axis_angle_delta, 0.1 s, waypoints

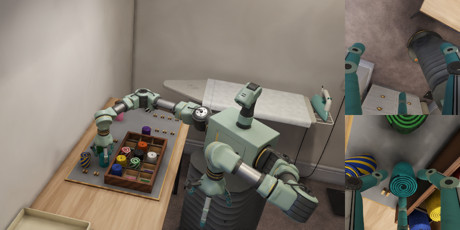R 418 -530 875, 0 0 -100, -61 79 0, 63, tips 0 -39 146, 34 20 147, -34 20 147. L 422 163 1126, 0 0 -100, 0 -100 0, 142, tips 0 82 147, 71 -41 147, -71 -41 147. Base. Camera 1119 604 2014, -61 -58 -54, -73 67 10

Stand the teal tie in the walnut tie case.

right position: 0.0 0.0 0.1; rotation: -0.65 0.76 0.00 0.5; gripper: 3.5; thumb: 0.0 1.4 0.0; index: -1.1 -0.6 0.0; middle: 1.2 -0.7 0.0
left position: 0.0 0.0 0.0; rotation: -0.76 -0.65 -0.01 0.1
base: 0.0 0.0 0.0
